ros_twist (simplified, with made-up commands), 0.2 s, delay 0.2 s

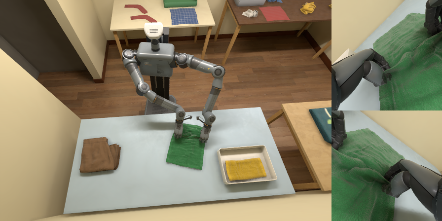R 564 244 17, 3 4 -100, 99 -11 2, 11, tips 17 36 122, 25 63 123, 6 64 124, -14 62 121. L 579 428 17, 2 -4 -100, -99 10 -2, 8, tips 18 -38 121, 25 -62 123, 6 -64 123, -14 -62 121. Base. Camera 1033 169 1329, -47 -4 -88, -9 100 0

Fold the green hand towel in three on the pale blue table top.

right_twist: {linear: {x: -0.001, y: 0.000, z: -0.006}, angular: {x: 0.00, y: 0.00, z: 0.00}}
right_gripper: {position: 0.000}
right_thumb: {thumb_x: 0.000, thumb_y: 0.000, thumb_z: 0.000}
right_index: {index_x: 0.003, index_y: -0.007, index_z: 0.003}
right_middle: {middle_x: 0.000, middle_y: 0.000, middle_z: 0.000}
right_ring: {ring_x: -0.002, ring_y: -0.008, ring_z: 0.000}
left_twist: {linear: {x: 0.001, y: 0.000, z: -0.005}, angular: {x: 0.00, y: 0.00, z: 0.00}}
left_gripper: {position: 0.000}
left_thumb: {thumb_x: -0.004, thumb_y: -0.013, thumb_z: -0.006}
left_index: {index_x: -0.001, index_y: 0.007, index_z: -0.003}
left_middle: {middle_x: 0.000, middle_y: 0.006, middle_z: 0.000}
left_ring: {ring_x: 0.000, ring_y: 0.000, ring_z: 0.000}
cmd_vel: {linear: {x: 0.000, y: 0.000}, angular: {z: 0.00}}
